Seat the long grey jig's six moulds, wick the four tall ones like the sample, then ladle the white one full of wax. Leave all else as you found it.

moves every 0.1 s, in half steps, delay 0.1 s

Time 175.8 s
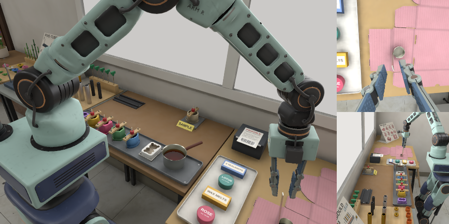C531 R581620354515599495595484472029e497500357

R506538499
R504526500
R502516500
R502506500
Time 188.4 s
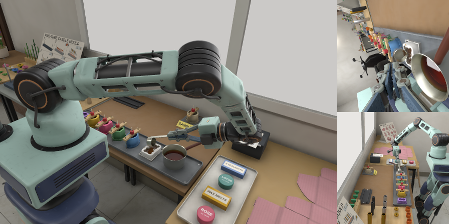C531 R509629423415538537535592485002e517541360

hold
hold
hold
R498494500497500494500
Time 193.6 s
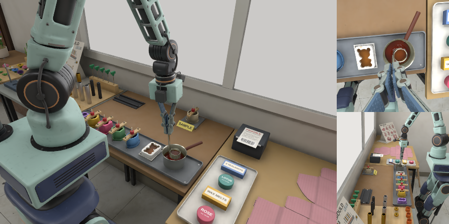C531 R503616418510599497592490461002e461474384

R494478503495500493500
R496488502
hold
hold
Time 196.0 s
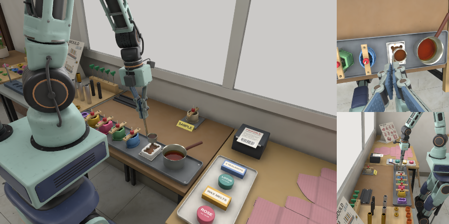C531 R478614435514599495591486462002e451472392

R498530504503500506500
R502522500
R504512500502500502500
R504504498502500504500
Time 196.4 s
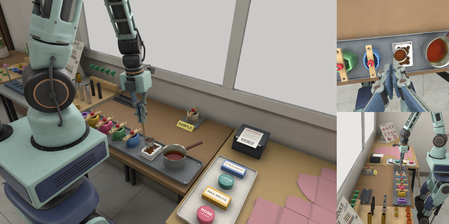C531 R477619436510599497592489461002e455474395

R507498495503500508500
R513494494506500515500
R517494492509500521500
R521494490509500523500e549510454
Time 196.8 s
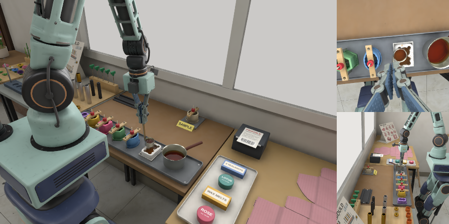C531 R480619435502600500592498461002e460475390

R523494489511500525500
R525494489511500527500
R525496489511500527500
R525498489511500525500
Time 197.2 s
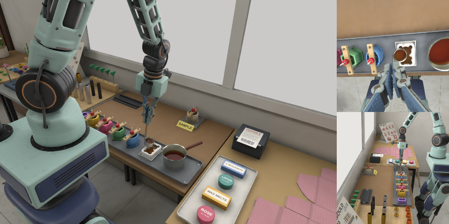C531 R484618433485599507591516461002e470478382

R525500489511500525500
R525502489511500525500
R525504489511500525500
R525504489511500525500
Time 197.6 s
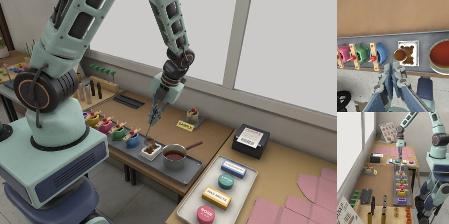C531 R490617431466593515586537464002e483485372

R525506489511500525500
R525508489511500525500
R523510489511500525500
R525512489511500525500
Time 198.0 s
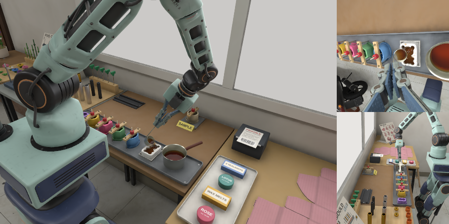C531 R495618428449583522577555468002e495496364

R523512489511502525500
R523514489511500525500
R523516491511500525500
R521518491511500525500
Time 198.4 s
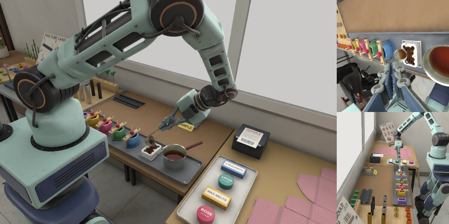C531 R501621426434570529564572473002e505511358

R521518491511500525500
R521518491511500525500
R519520492511500525500
R515520494509500523500
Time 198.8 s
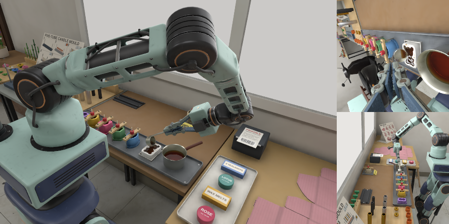C531 R506625424422553534549585479002e513528356

R513518494508500519500
R510512497506500513500
R504508498503500508500
hold
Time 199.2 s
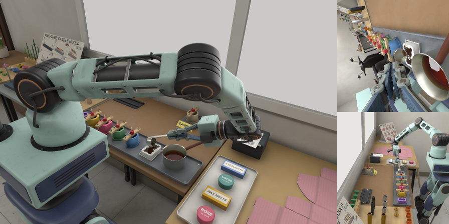C531 R509629423415539537536592485002e517542357

hold
R502500500
hold
hold
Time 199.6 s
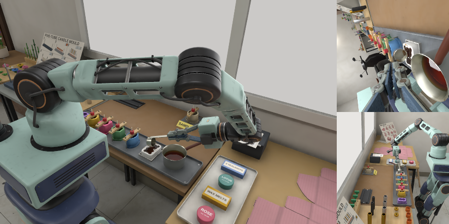C531 R509629423415538537535592485002e517543357

hold
hold
hold
hold
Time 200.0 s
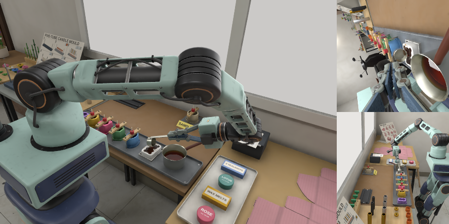C531 R509629423415538537535592485002e517543357

hold
hold
hold
hold
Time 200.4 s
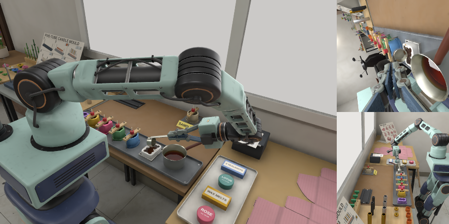C531 R509629423415538537535592485002e517543357

R496494502498500496500
R492486503495500491500
R485478506491500479500
R479472509489500471500e471408491
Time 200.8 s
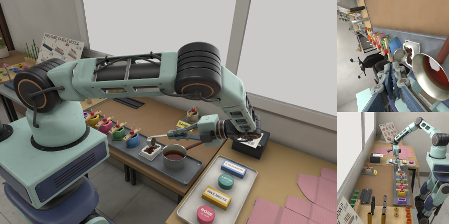C531 R508628423416542536538591483002e516539357

R477466509486500467500
R477466507486500467500
R477466507486500465500
R479468507486500465500
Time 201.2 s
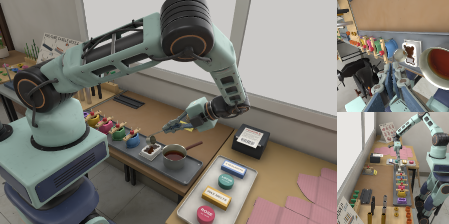C531 R503621425429564531559577475002e508517356

R482468504484500466500
R486468500484500468500
R488470499486500467500
R488472499486498467500
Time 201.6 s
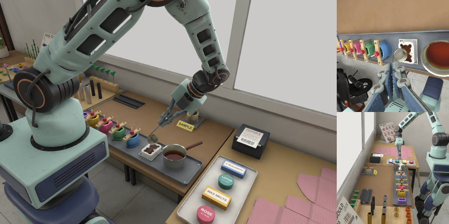C531 R499614426449583523576555467002e493495362

R490474497484500468500
R492476497484500468500
R495480493486498467500
R503482488486498467500
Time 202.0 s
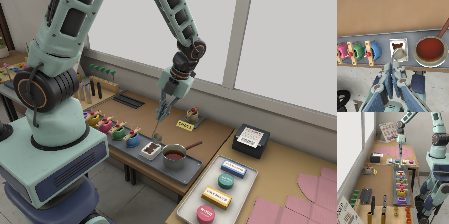C531 R497609425473595512588530462002e474479370

R525486471486500469500
R547490454489498473500
R567496440492498483500
R579500434495498491500
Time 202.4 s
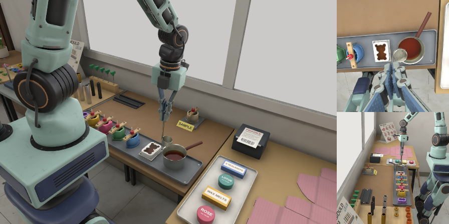C531 R502606419495600503592506462002e459473375

R586502430497496494500
R584502430497496494500e533514468
R584502428497498492500e534516466
R582502430497498492500
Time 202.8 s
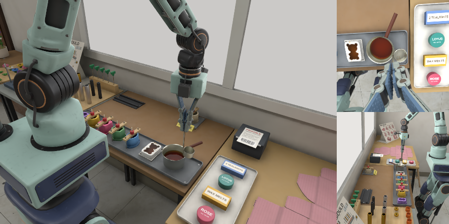C531 R520606404500600501593500464002e465475370

R583502432497496494500
R585502432495496495500
R584502430497496492500
R584502430497496492500
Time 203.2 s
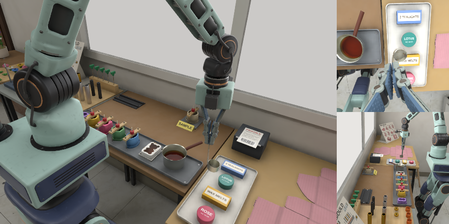C531 R538606389504600499594496466002e473480363

R584502430497498492500
R585502432497498494500e536534464
R584502430497496494500
R584502430497496492500
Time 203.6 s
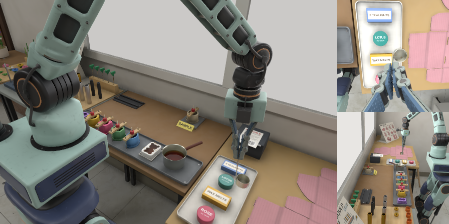C531 R559607372509600498595491469002e484489354

R585504432497498492500
R579508434497498492500
R566530444
R549552458499498494500
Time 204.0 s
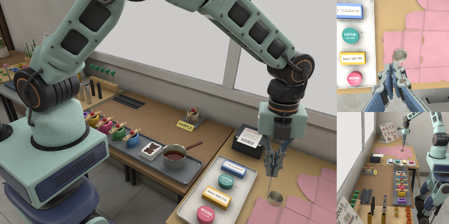C531 R575608359513599497595487471002e490496350

R528564481
R509564495
R502556502
R500544502
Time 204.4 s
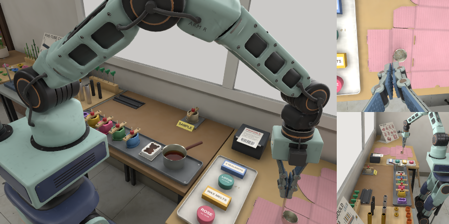C531 R582621353515599497595485472002e497505347

R498530500
R498516502
R498506502
hold
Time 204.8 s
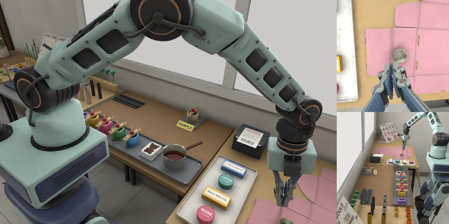C531 R582628353515599496595484472002e500508347

R500500500
hold
hold
R500500500500500500538
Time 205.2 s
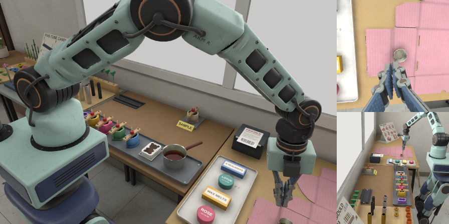C531 R582628353515599497595484472002e500508347

hold
hold
hold
hold
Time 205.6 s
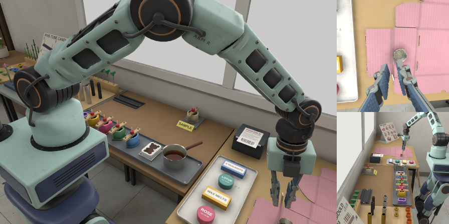C531 R582628353515599497595484472024e500508347

hold
hold
hold
R500498500500500500516
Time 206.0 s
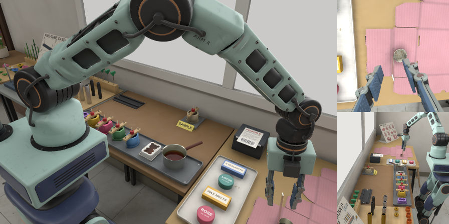C531 R582628353515599497595484472044e500508347

R498488500
R496474502e487486495
R492452503e477474497
R488434501e470462499
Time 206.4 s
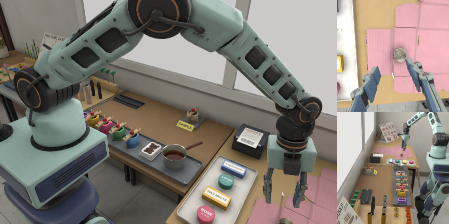C531 R582625354515599497595484472060e498507347

R488428503e468462502
R490434501
R492454501
R496472500500500500500
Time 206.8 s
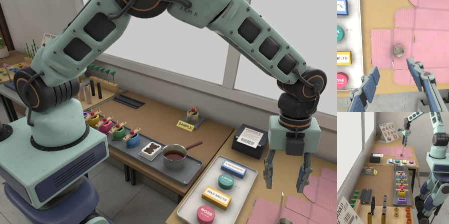C531 R580611354516599496595484472060e492499347

R498488502
hold
hold
hold
